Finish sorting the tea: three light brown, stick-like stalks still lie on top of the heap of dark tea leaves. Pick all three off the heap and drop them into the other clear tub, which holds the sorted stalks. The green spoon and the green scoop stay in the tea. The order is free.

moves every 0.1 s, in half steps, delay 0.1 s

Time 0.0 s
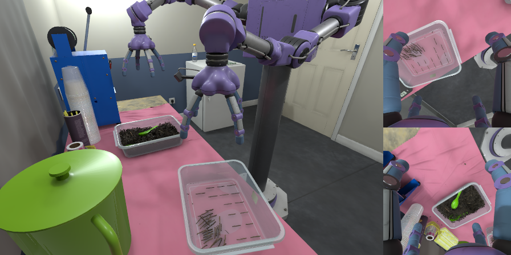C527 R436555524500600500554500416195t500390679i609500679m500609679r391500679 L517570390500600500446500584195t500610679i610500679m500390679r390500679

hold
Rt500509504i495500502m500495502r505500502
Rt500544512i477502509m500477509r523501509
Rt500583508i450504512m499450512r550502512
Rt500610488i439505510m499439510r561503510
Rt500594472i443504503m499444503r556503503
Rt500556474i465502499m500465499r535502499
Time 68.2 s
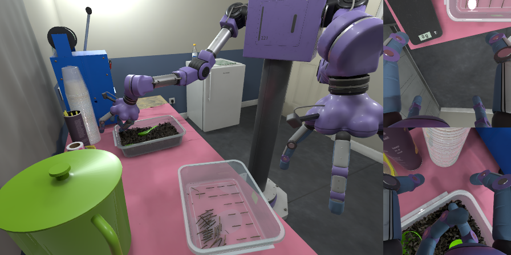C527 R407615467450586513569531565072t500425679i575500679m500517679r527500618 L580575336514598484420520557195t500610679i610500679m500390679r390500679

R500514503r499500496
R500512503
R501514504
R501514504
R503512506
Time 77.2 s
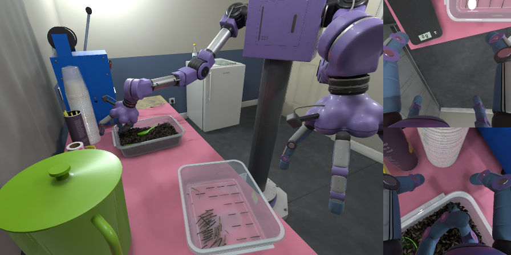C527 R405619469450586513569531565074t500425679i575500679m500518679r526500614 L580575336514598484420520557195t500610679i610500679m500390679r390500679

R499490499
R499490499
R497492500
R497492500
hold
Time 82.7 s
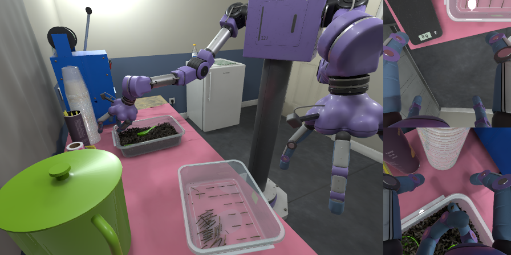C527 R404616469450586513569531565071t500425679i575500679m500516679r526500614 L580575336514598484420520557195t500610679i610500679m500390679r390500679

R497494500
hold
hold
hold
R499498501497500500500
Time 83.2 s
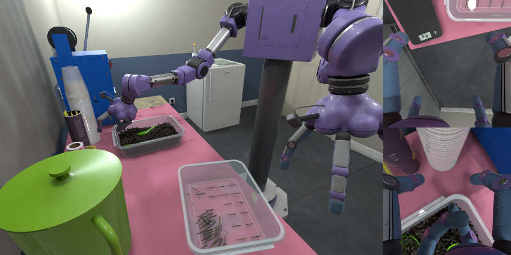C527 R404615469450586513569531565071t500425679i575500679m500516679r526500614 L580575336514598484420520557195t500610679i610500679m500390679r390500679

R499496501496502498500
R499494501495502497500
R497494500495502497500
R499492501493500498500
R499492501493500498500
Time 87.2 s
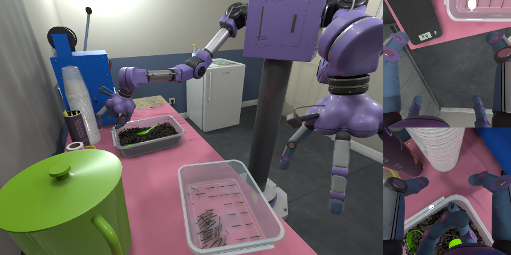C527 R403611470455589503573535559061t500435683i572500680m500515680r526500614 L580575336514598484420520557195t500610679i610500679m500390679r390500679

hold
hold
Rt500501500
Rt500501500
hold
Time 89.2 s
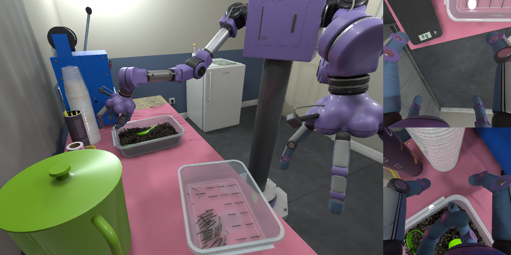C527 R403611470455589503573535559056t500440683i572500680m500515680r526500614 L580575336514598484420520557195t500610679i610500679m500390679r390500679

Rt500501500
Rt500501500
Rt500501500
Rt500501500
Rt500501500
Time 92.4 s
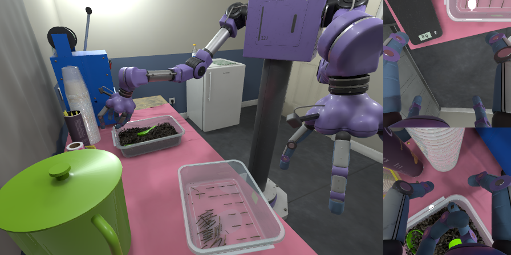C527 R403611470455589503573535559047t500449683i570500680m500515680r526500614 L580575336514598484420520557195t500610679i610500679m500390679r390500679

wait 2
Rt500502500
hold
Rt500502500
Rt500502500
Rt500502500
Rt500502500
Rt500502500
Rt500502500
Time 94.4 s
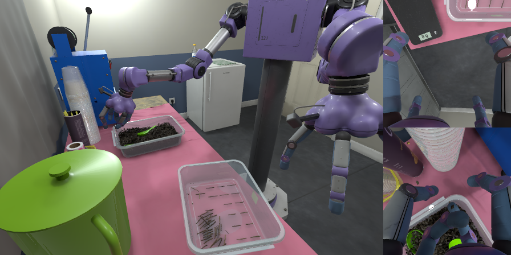C527 R403611470455589503573535559034t500461682i569500680m500515680r526500614 L580575336514598484420520557195t500610679i610500679m500390679r390500679

Rt500502500
Rt500502499
Rt500503499
hold
hold
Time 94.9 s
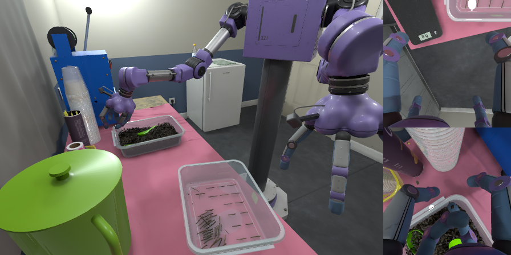C527 R403611470455589503573535559031t500465681i568500680m500515680r526500614 L580575336514598484420520557195t500610679i610500679m500390679r390500679

Rt500502500
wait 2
Rt500502500
Rt500502499
Rt500502499
Rt500503499
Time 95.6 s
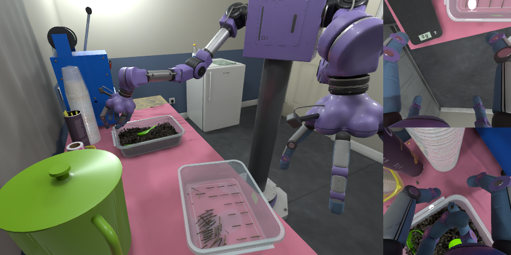C527 R403611470455589503573535559027t500469681i568500680m500515680r526500614 L580575336514598484420520557195t500610679i610500679m500390679r390500679

Rt500502500
hold
Rt500502500
Rt500502499
Rt500503499
hold
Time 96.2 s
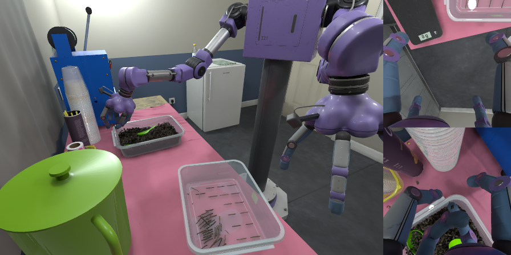C527 R403611470455589503573535559023t500472680i568500680m500515680r526500614 L580575336514598484420520557195t500610679i610500679m500390679r390500679

Rm500499500
Rt500502500m500499500
Rm500500499
Rm500500499
Rm500500499
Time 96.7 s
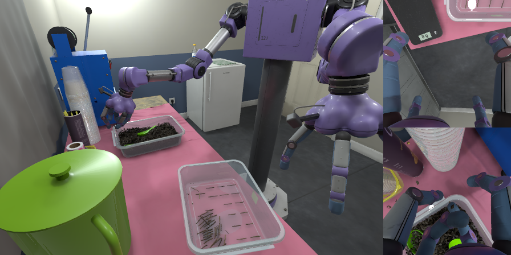C527 R403611470455589503573535559020t500475679i568500680m500515679r526500614 L580575336514598484420520557195t500610679i610500679m500390679r390500679

Rm500500501
hold
Rm500499500
Rm500500499
hold
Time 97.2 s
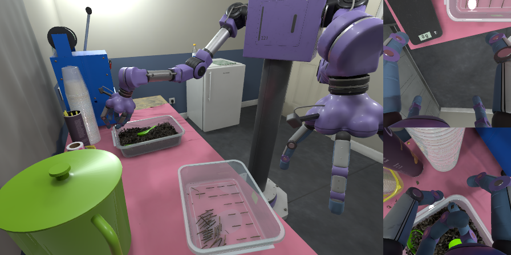C527 R403611470455589503573535559020t500476679i568500680m500516680r526500614 L580575336514598484420520557195t500610679i610500679m500390679r390500679

hold
hold
hold
hold
hold
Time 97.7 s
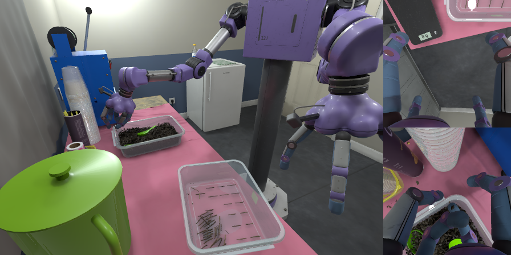C527 R403611470455589503573535559021t500476679i568500680m500516679r526500614 L580575336514598484420520557195t500610679i610500679m500390679r390500679

Ri497500500
Ri499500500
hold
Ri499500500
hold
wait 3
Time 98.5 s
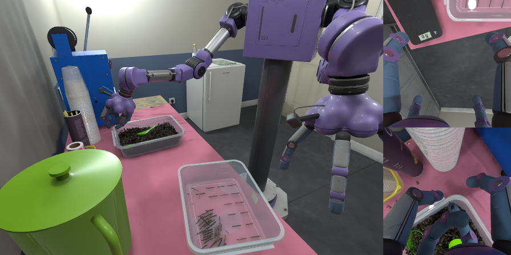C527 R403611470455589503573535559021t500476679i566500680m500516679r526500614 L580575336514598484420520557195t500610679i610500679m500390679r390500679

hold
hold
hold
hold
hold
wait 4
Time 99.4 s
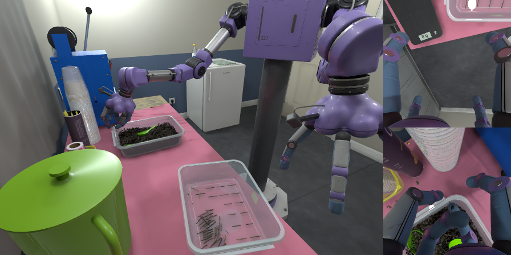C527 R403611470455589503573535559021t500476679i566500680m500516679r526500614 L580575336514598484420520557195t500610679i610500679m500390679r390500679

hold
hold
hold
hold
hold
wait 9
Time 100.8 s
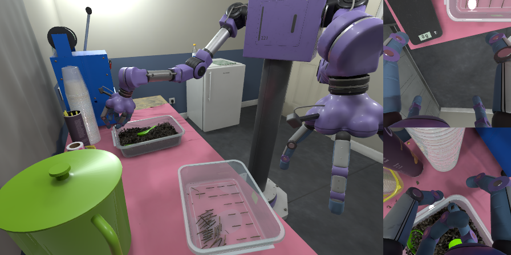C527 R403611470455589503573535559021t500476679i566500680m500516679r526500614 L580575336514598484420520557195t500610679i610500679m500390679r390500679

Ri499500501
hold
hold
Ri497500500
Ri499500501
Ri499500501
Ri499500501
hold
hold
Ri499500501
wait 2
Ri499500501
Rt500502500i497500500m500499500
Ri499500500
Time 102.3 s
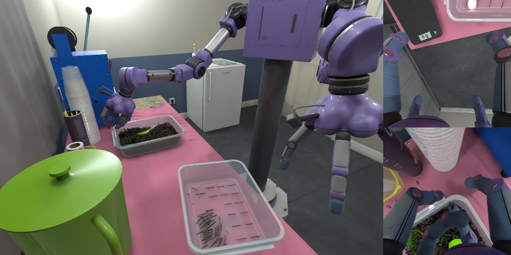C527 R403611470455589503573535559021t500476679i563500683m500516679r526500614 L580575336514598484420520557195t500610679i610500679m500390679r390500679

Rt500502500i499500500
Rt500502500i499500500m500499500
Rt500502500
Rt500502500m500499500
Rt500502500
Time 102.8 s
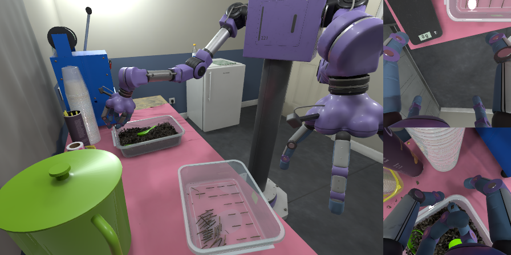C527 R403611470455589503573535559017t500479679i561500683m500515679r526500614 L580575336514598484420520557195t500610679i610500679m500390679r390500679

Rt500502500i499500500
Rt500502500m501499500
Rt500502500
Rt500502500i499500500
Rt500502500
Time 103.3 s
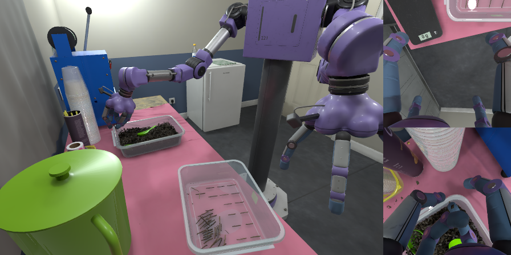C527 R403611470455589503573535559014t500482679i560500683m500515680r526500614 L580575336514598484420520557195t500610679i610500679m500390679r390500679

Rt500502500m500499500
Rt500502500i499500500
Rt500502500m499499500
Rt500502500
Rt500502500i499500500
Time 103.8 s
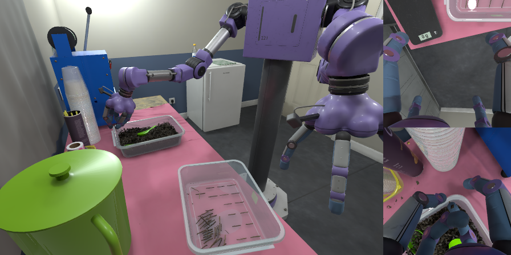C527 R403611470455589503573535559010t500485679i559500683m500515680r526500614 L580575336514598484420520557195t500610679i610500679m500390679r390500679

Rt500502500
Rt500502500m500499500
Rt500502500i499500500
Rt500502499
Rt500503499
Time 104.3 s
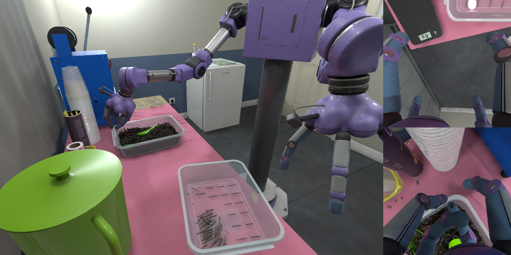C527 R403611470455589503573535559007t500488679i559500683m500515680r526500614 L580575336514598484420520557195t500610679i610500679m500390679r390500679

Rt500503499i499500500
Rt500503499
Rt500503499
Rt500503499i499500500
Rt500502499
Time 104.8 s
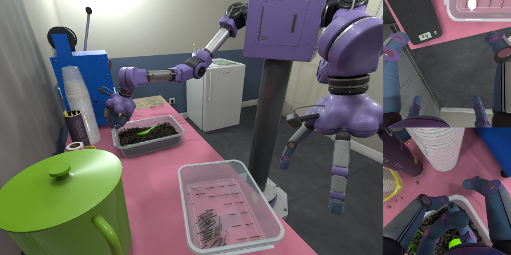C527 R403611470455589503573535559003t500492678i558500683m500515680r526500614 L580575336514598484420520557195t500610679i610500679m500390679r390500679

hold
Ri499500500
hold
hold
Ri499500500
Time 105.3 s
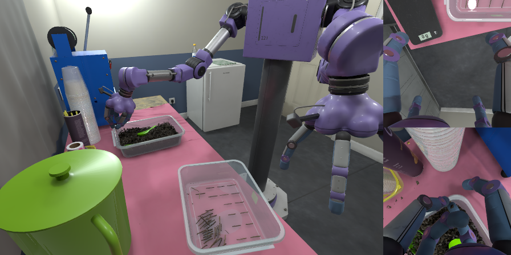C527 R403611470455589503573535559002t500494677i557500683m500515681r526500614 L580575336514598484420520557195t500610679i610500679m500390679r390500679

hold
hold
Ri499500500
hold
hold
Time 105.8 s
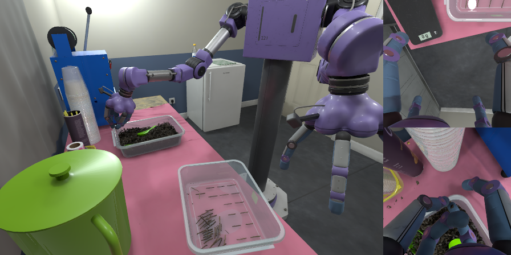C527 R403611470455589503573535559002t500494677i556500683m500515681r526500614 L580575336514598484420520557195t500610679i610500679m500390679r390500679

Ri499500500
hold
hold
Ri499500500
hold
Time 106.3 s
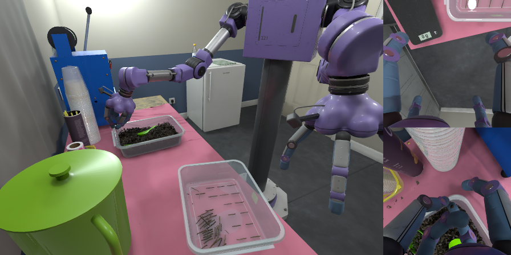C527 R403611470455589503573535559002t500494677i555500683m500515681r526500614 L580575336514598484420520557195t500610679i610500679m500390679r390500679

hold
Ri499500500
hold
hold
Ri499500500
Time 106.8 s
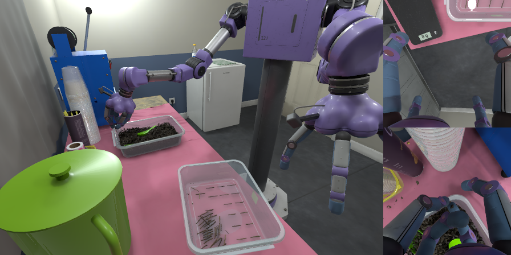C527 R403611470455589503573535559002t500494677i554500683m500515681r526500614 L580575336514598484420520557195t500610679i610500679m500390679r390500679

hold
hold
Ri499500500
hold
Ri499500500
Ri499500500
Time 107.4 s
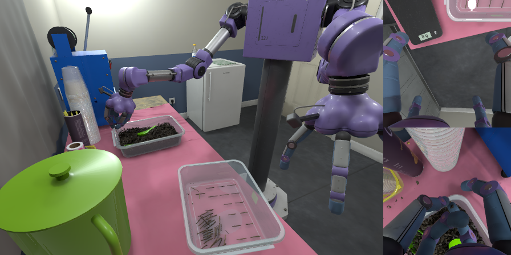C527 R403611470455589503573535559002t500494677i553500683m500515681r526500614 L580575336514598484420520557195t500610679i610500679m500390679r390500679

hold
Ri499500500
Rt500501500
Ri499500500
hold
Rt500500499i499500500
Rt500499500
Rt500499500i499500500
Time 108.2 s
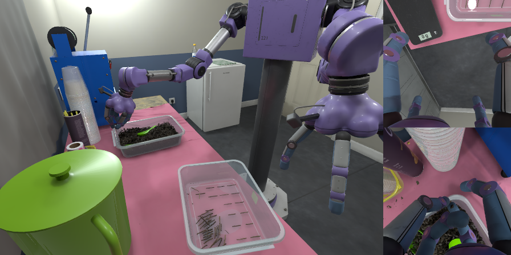C527 R403611470455589503573535559001t500495677i551500683m500515681r526500614 L580575336514598484420520557195t500610679i610500679m500390679r390500679

Rt500501500i499500500
Rt500501500
Ri499500500
hold
Rt500499500i499500500
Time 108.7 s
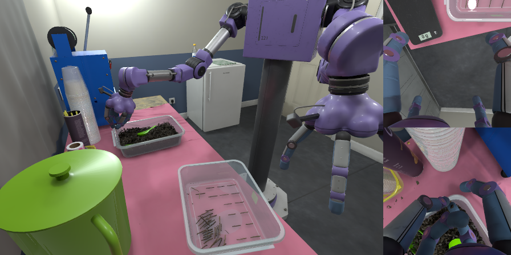C527 R403611470455589503573535559001t500495677i550500683m500515681r526500614 L580575336514598484420520557195t500610679i610500679m500390679r390500679

hold
Ri499500500
Ri499500500
Rt500501500
Ri499500500
Ri499500500
hold
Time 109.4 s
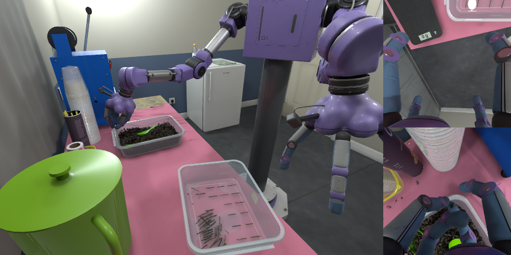C527 R403611470455589503573535559001t500494677i549500683m500515681r526500614 L580575336514598484420520557195t500610679i610500679m500390679r390500679

Rt500499500i499500500
Ri499500500
hold
Rt500501500i499500500
Ri499500500
hold
Rt500500499i499500500
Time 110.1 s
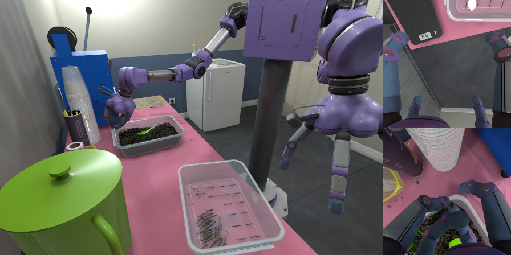C527 R403611470455589503573535559001t500494677i547500683m500515681r526500614 L580575336514598484420520557195t500610679i610500679m500390679r390500679

Rt500499500i499500500
Rt500499500
Rt500501500i499500500
Rt500501500i499500500
hold
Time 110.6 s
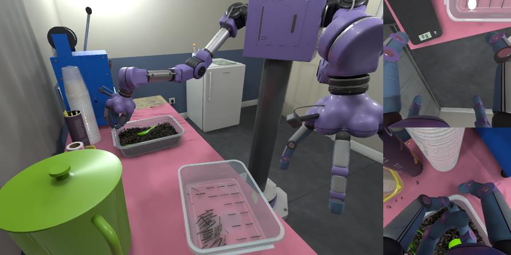C527 R403611470455589503573535559001t500494677i546500683m500515681r526500614 L580575336514598484420520557195t500610679i610500679m500390679r390500679

Ri499500500
Ri499500500
Rt500499500i499500500
Ri499500500
Ri499500500
Rt500501500i499500500
Ri499500500
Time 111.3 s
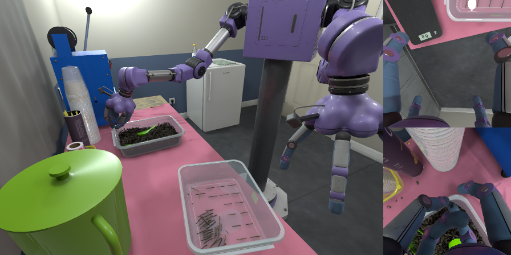C527 R403611470455589503573535559002t500494677i544500683m500515681r526500614 L580575336514598484420520557195t500610679i610500679m500390679r390500679

Ri499500500
Rt500500499i499500500
Rt500499500i499500500
Rt500499500i499500500
Rt500501500i499500500
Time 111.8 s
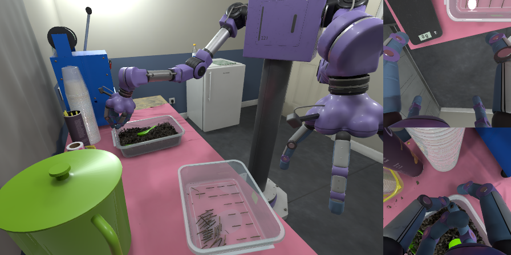C527 R403611470455589503573535559001t500494676i543500682m500515681r526500614 L580575336514598484420520557195t500610679i610500679m500390679r390500679

Rt500501500i499500500
Ri499500500
Ri499500500
Ri499500500
Rt500499500i499500500
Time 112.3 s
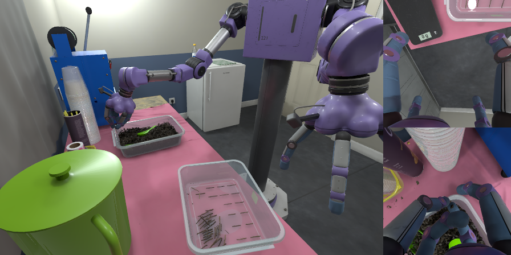C527 R403611470455589503573535559001t500495677i541500682m500515681r526500614 L580575336514598484420520557195t500610679i610500679m500390679r390500679

Ri499500500
Ri499500500
Rt500501500i499500500
Ri499500500
Ri499500500
Ri499500500
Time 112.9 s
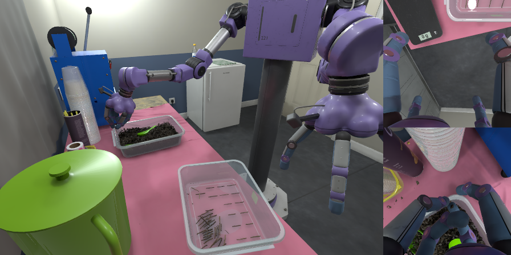C527 R403611470455589503573535559001t500494677i540500682m500515681r526500614 L580575336514598484420520557195t500610679i610500679m500390679r390500679

Rt500499500i499500500
Ri499500500
Ri499500500
Rt500500499i499500500
Rt500501499i499500500
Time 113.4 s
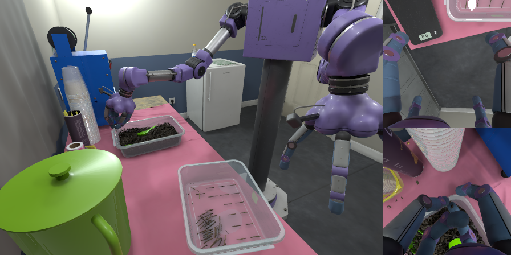C527 R403611470455589503573535559002t500494677i539500682m500515681r526500614 L580575336514598484420520557195t500610679i610500679m500390679r390500679

Ri499500500
Ri499500500
Ri499500500
Ri499500500
Ri499500500
Ri499500500
Ri499500500
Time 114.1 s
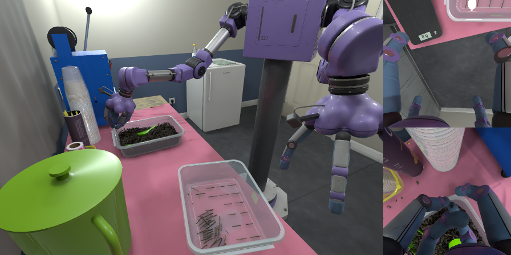C527 R403611470455589503573535559001t500494676i537500682m500515681r526500614 L580575336514598484420520557195t500610679i610500679m500390679r390500679

Ri499500500
Ri499500500
Ri499500500
Ri499500500
Ri499500500
Ri499500500
Ri499500500
Ri499500500
Ri499500500
Ri499500500
Ri499500500
Ri499500500
Ri499500500
Ri499500500
Ri499500500
Ri499500500
Ri499500500
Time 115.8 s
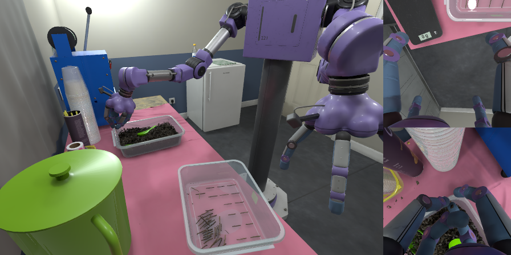C527 R403611470455589503573535559001t500494676i532500682m500515681r526500614 L580575336514598484420520557195t500610679i610500679m500390679r390500679

Ri499500500
Ri499500500
Ri499500500
Ri499500500
Ri499500500
Ri499500500
Ri499500500
Ri499500500
Ri499500500
Ri499500500
Ri499500500
Ri499500500
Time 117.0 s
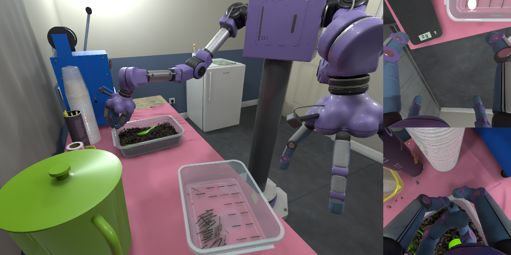C527 R403611470455589503573535559001t500494676i530500682m500515681r526500614 L580575336514598484420520557195t500610679i610500679m500390679r390500679

Ri499500500
Ri499500500
Ri499500500
Ri499500500
Ri499500500
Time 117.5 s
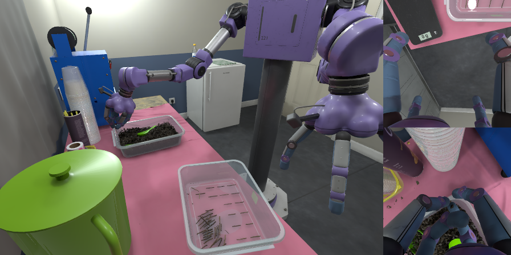C527 R403611470455589503573535559001t500495676i528500682m500515681r526500614 L580575336514598484420520557195t500610679i610500679m500390679r390500679

Ri499500500
Rt500501500i499500500
Ri499500500
Rt500501499i499500500
Ri499500500
Ri499500500
Rt500502499i499500500
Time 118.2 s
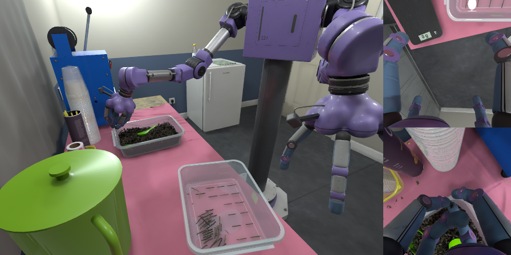C527 R403611470455589503573535559000t500495675i527500682m500515681r526500614 L580575336514598484420520557195t500610679i610500679m500390679r390500679

Rt500502499i499500500
Ri499500500
Rt500500499i498500500
Rt500498501
hold
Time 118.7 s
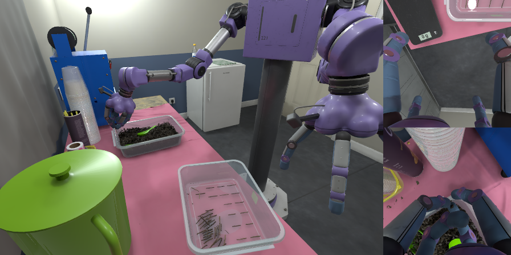C527 R403611470455589503573535559000t500497674i525500682m500515681r526500614 L580575336514598484420520557195t500610679i610500679m500390679r390500679

Rt500500499i497500499
Rt500501500
Rt500501499i497500499
Rt500501499i497500499
Rt500500499
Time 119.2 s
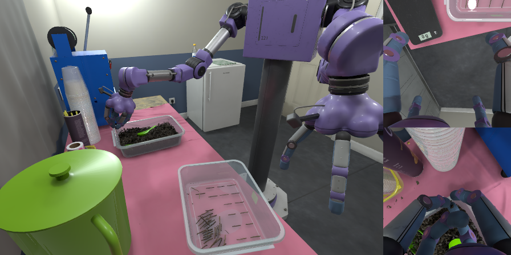C527 R403611470455589503573535559000t500496674i522500681m500515681r526500614 L580575336514598484420520557195t500610679i610500679m500390679r390500679

Rt500501499i497500499
Rt500501499
Rt500502499i497501499
hold
Rt500502499i497502499
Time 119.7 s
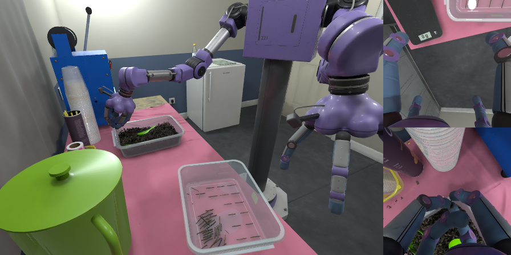C527 R403611470455589503573535559000t500497673i521499681m499515681r526500614 L580575336514598484420520557195t500610679i610500679m500390679r390500679

hold
hold
Ri498501499
hold
Rm500499500
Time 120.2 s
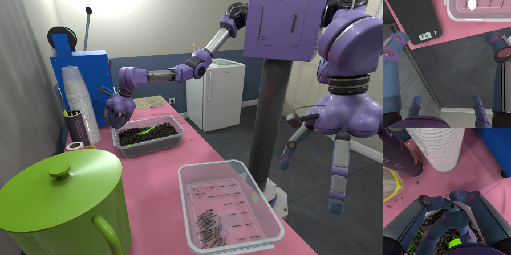C527 R403611470455589503573535559000t500499672i520500681m499515681r526500614 L580575336514598484420520557195t500610679i610500679m500390679r390500679

hold
hold
Rm500499499
hold
hold
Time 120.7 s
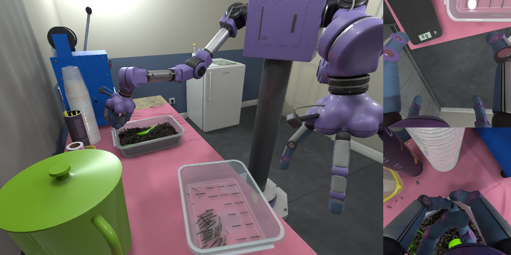C527 R403611470455589503573535559000t500499672i521500681m499515681r526500614 L580575336514598484420520557195t500610679i610500679m500390679r390500679

Rm500499500
hold
hold
hold
hold
